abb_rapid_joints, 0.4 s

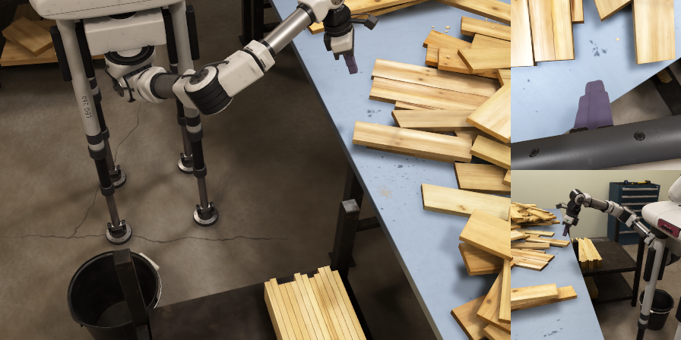R joints -24 115 -72 83 -83 96 43, 447 548 917, 17 32 -93, 93 -37 4, 0. Torso joints 352. Camera 1623 -8 1973, -64 16 -75, 25 97 -1
MoveAbsJ [-23.7,114.7,-71.7,83.3,-83.1,96.0,42.6], vmax, fine, tool0;
g_MoveTo 0.0;
Set_torso [352.0];

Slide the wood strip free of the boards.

MoveAbsJ [-32.7,111.7,-79.6,72.5,-90.6,88.8,45.7], vmax, fine, tool0;
Set_torso [351.2];
